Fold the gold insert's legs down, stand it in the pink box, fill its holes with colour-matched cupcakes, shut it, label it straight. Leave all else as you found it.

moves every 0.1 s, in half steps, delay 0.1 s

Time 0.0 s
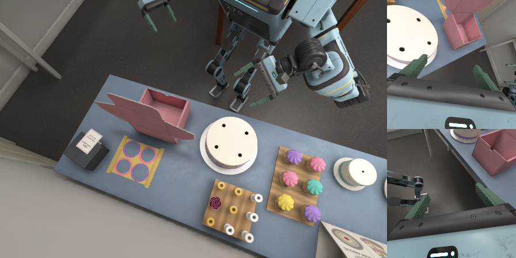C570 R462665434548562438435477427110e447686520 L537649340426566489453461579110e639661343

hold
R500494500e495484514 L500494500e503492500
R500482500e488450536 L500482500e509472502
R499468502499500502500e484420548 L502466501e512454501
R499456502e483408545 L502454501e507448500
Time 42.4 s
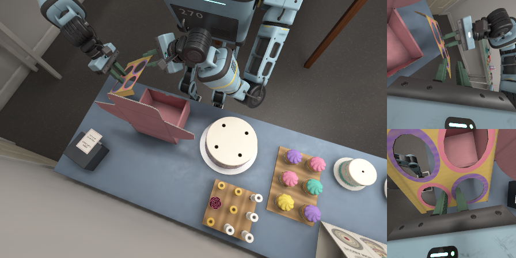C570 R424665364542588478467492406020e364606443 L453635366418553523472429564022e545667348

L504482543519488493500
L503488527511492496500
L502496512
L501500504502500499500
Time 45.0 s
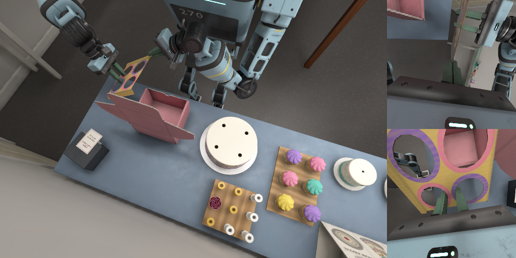C570 R424666364541588478468492406020e364606444 L451651381420556520450419529001e545678364

L497508499479518505500
L497508499473522507500
L497508499471524508500
L497508499471524508500
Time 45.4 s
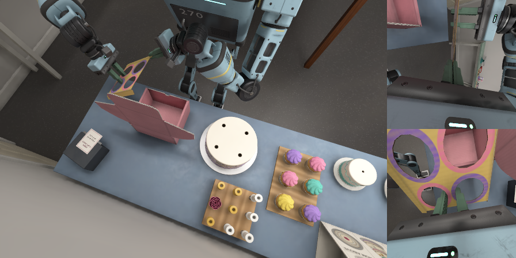C570 R423666364541589478468491406020e364606444 L451652380420556519458423548001e549676360

L497508499468524507500
L497508497468526507500
L497508497468526507500
L497508497469524509500
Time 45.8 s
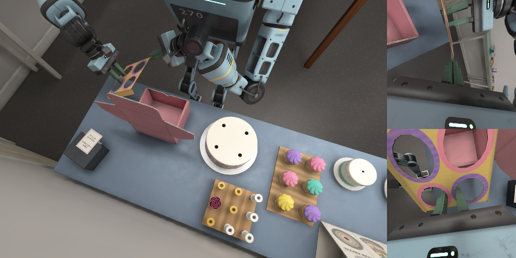C570 R423666364541589478467491406020e364606444 L452653380420556520471435570001e552673354

L497508497469526509500
L496506495468526507500
L496506495468524507500
L496508495468524507500
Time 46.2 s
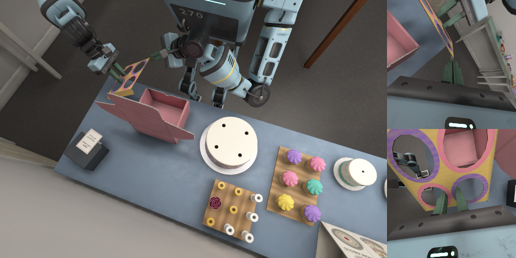C570 R424666364541589478468491406020e364606444 L452653379420556520486450585001e554671350

L496506495468524507500
L496506495468524507500
L494506496468524507500
L494506496468524507500
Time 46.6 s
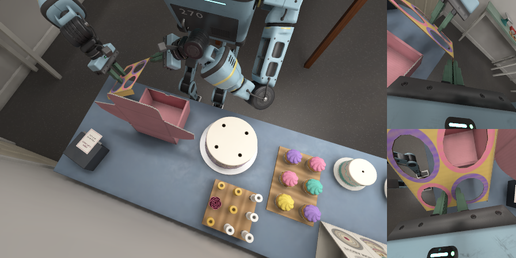C570 R424666364541589478468491406020e364606444 L452654377420556520505473596001e557666344

L494506494468524507500
L494506494468526507500
L494504494468524507500
L494504496468524507500
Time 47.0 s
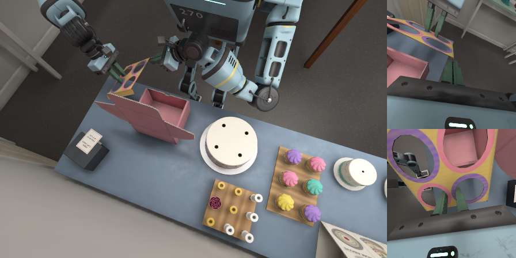C570 R423666364541589478468491406020e364606444 L452654376420556520522497597001e558661340

L494504496468524507500
L494504494468524507500
L494504494468524507500
L494504494468524507500
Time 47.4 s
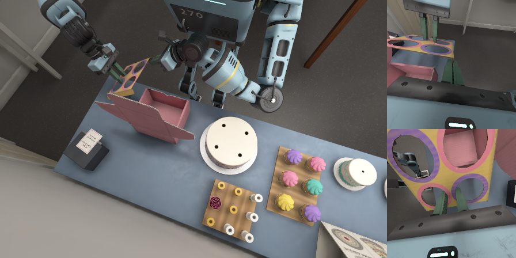C570 R424666364540589478468491406020e364606444 L451654375420556520537521590001e559656336

L492502496468524507500
L492502496468524507500
L492502496468524507500
L492502496473522507500
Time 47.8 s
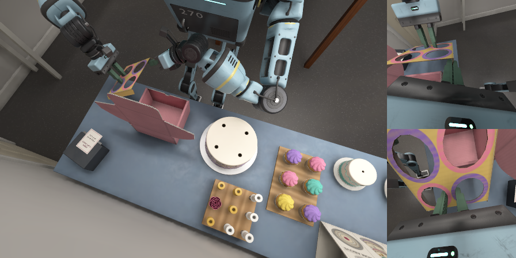C570 R424666364540589478468491406020e364606444 L451654374420556520548540578001e560652333

L493502498477518506521
L496502499484512503500
L496504499490508501500
L498502494
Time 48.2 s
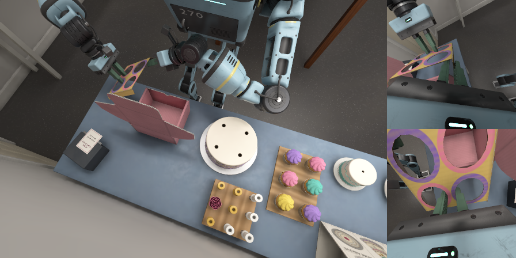C570 R424666364541588478467492406020e364606443 L450654373420556521554554564019e560649331

L504502492498502501500
L512500487
L520496485
L532488482502498499500
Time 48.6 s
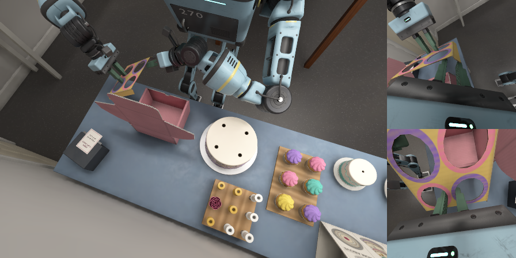C570 R424665364542588478467492406020e364606443 L451654372420556521555556562022e562648331

R502500499 L545484478503498497500
R506500494499500504500 L557490469508494493500
R512500487499502509500 L564500459514488491500e575480495
R521500480497504516500 L568516446521484486500
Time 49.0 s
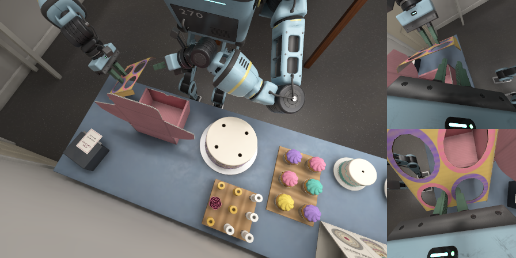C570 R425666364540589478467491406020e365606441 L462652366421558520555551566022e576644329

R529500473495506521500 L569524438524482483500
R535498467494506525500 L570532435528480482500
R538498463493506528500e515474416 L572534432528478482500
R539498461491506529500 L572534432527478480500
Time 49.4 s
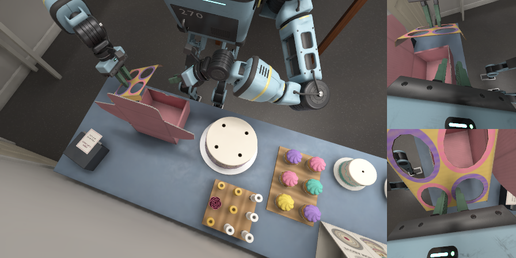C570 R431665357524593473465482408020e367603426 L477657352425563521549532581022e594641332

R538498463493506528500 L572532434527480480500
R538498463493508528500 L567532438526480483500
R538496463492508526500 L560528443522482484500
R538496463492506526500 L548522456517486488500
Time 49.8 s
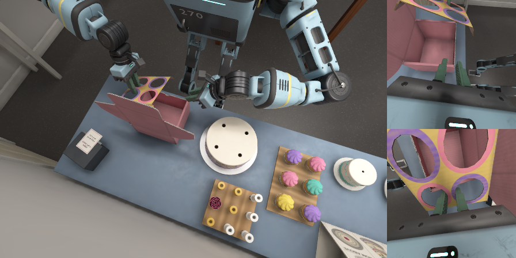C570 R440665349503594466466469411020e375598406 L492664339431569523539509592022e606638336

R538496463493506528500 L532514470512490492500
R536496468492506526500e566480417 L516508486
R531494472493506522500e562478434 L507502495501498497500e502492499
R522496479495504517500 L500500500e499490498
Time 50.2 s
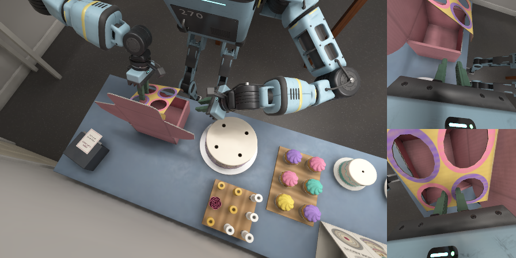C570 R447664342484591461469458415020e388594389 L498667333433570524533500594022e609637338

R514498486497502510500
hold
hold
R500498500500500500500
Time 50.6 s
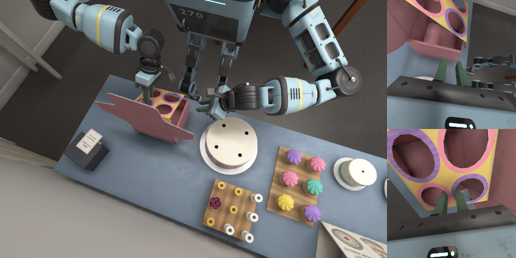C570 R450664340477589460470455416020e392593385 L498667333433571524533500594022e609636337

hold
R500500500
R498502501501502502500
R496504499503504503500
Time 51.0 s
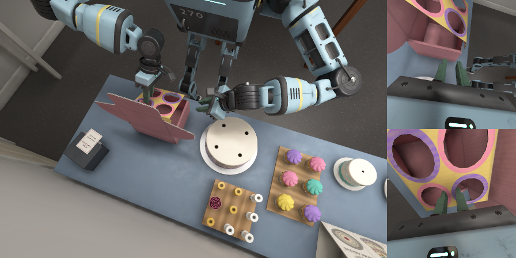C570 R450664340477589460470454416020e392593385 L498666333433571524533500594022e609636337

R496504499504504505500
R493504498504506505500
R494508500503506503500
R496512499503504503500
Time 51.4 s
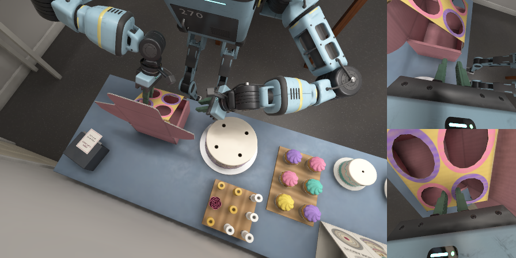C570 R449664339473589463469456416020e394593383 L498666333433571524533500594022e609636337

R497518499
R500524500
R500532500
R500540500
